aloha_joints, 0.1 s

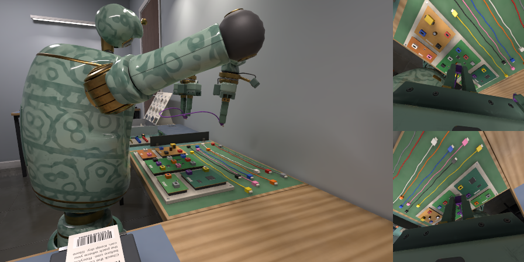R joints 129 42 -104 110 -96 106 59, 449 -170 1011, -12 6 -99, -48 -88 0, 15. L joints 119 24 -89 111 -101 108 84, 401 42 1011, -10 -6 -99, 51 -86 0, 15. Torso joints 235. Base. Camera 48 -824 1121, 41 89 -20, 91 -42 1
[2.082, 0.416, -1.548, 1.940, -1.768, 1.877, 1.473, 0.14, 2.250, 0.740, -1.808, 1.913, -1.683, 1.852, 1.031, 0.13, 0.235, 0.000, 0.000, 0.000]

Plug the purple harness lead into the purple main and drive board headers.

[1.957, 0.352, -1.489, 1.974, -1.649, 1.833, 1.400, 0.00, 2.173, 0.752, -1.784, 1.973, -1.571, 1.866, 0.902, 0.00, 0.235, 0.000, 0.000, 0.000]
